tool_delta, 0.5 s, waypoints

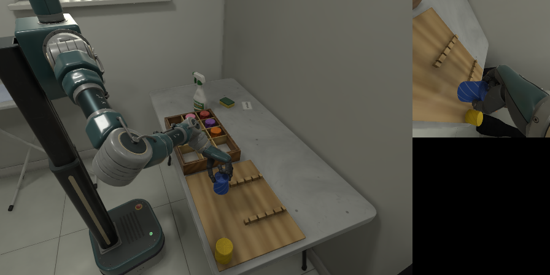R 53 642 551, 8 88 -47, 99 -1 14, 26, tips 15 18 124, 15 76 126, 6 44 73, -9 40 65, -21 39 58. Base. Camera 815, 0 63 78, 100 0 0

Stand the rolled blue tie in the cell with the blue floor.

R666446405480500463499t500501499i500499499m500500500r500500500l500500499 B500500500
